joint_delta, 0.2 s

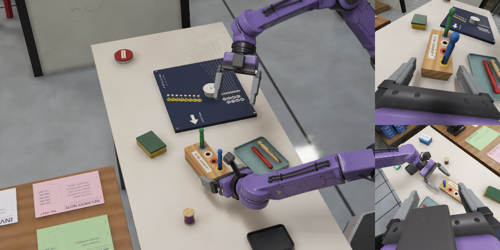R joints 151 15 23 71 31 -63 -39, 638 -99 254, 38 63 -68, 85 -53 -1, 94. L joints 111 1 21 45 66 -65 100, 710 -12 51, 22 -86 -46, -97 -24 -1, 94. Torso joints 524. Camera 1052 1224 1345, -15 -74 -65, -97 24 -5

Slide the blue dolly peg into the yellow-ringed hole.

R500500500500500500500501 L563535497547490472527500
